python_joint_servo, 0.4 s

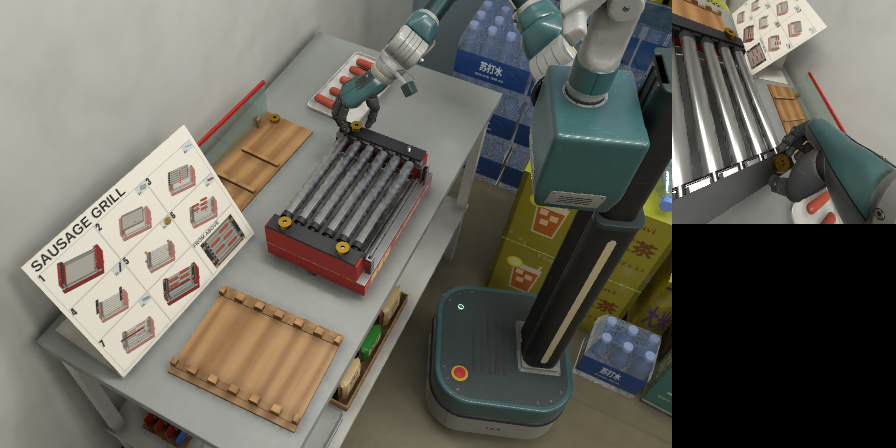R joints 122 62 -130 129 -119 49 -122, 474 -160 131, 0 -2 -100, 94 33 0, 37, tips 15 21 124, 21 73 125, 4 73 125, -13 73 122, -28 75 110. Torso joints 624. Base. Camera 382 955 1196, 8 -61 -79, -99 -13 1
arm.servo_j([2.127, 1.090, -2.274, 2.253, -2.077, 0.849, -2.125])
arm.gripper.move(0.037)
arm.move_thumb(0.015, 0.021, 0.124)
arm.move_index(0.021, 0.073, 0.125)
arm.move_middle(0.004, 0.073, 0.125)
arm.move_ring(-0.013, 0.073, 0.122)
arm.move_little(-0.028, 0.075, 0.110)
torso.move(0.624)
base.move(0.000, 0.000, 0.000)

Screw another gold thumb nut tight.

arm.servo_j([2.109, 1.149, -2.256, 2.153, -1.725, 0.683, -2.770])
arm.gripper.move(0.007)
arm.move_thumb(0.015, 0.031, 0.123)
arm.move_index(0.021, 0.066, 0.124)
arm.move_middle(0.004, 0.065, 0.125)
arm.move_ring(-0.013, 0.062, 0.121)
arm.move_little(-0.027, 0.064, 0.109)
